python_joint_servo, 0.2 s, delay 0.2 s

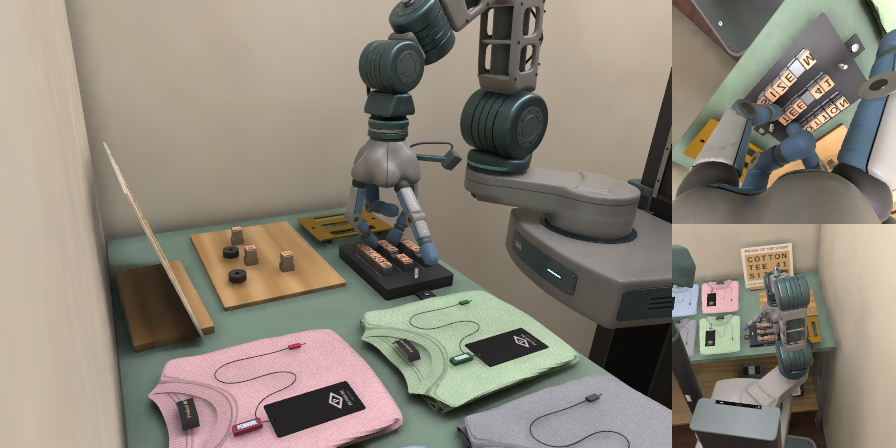R joints 38 -60 -1 133 -2 48 9, 435 11 43, -1 2 -100, 97 26 0, 17, tips 0 -17 159, 126 0 136, 0 19 157, 23 0 98. Torso joints 542. Base. Camera 650 702 353, -18 -91 -37, -98 19 2
arm.servo_j([0.660, -1.056, -0.024, 2.319, -0.039, 0.845, 0.164])
arm.gripper.move(0.017)
arm.move_thumb(0.000, -0.017, 0.159)
arm.move_index(0.126, 0.000, 0.136)
arm.move_middle(0.000, 0.019, 0.157)
arm.move_ring(0.023, 0.000, 0.098)
torso.move(0.542)
base.move(0.000, 0.000, 0.000)

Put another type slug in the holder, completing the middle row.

arm.servo_j([0.659, -1.054, -0.056, 2.294, -0.037, 0.900, 0.149])
arm.gripper.move(0.022)
arm.move_thumb(0.000, -0.021, 0.157)
arm.move_middle(0.000, 0.020, 0.157)
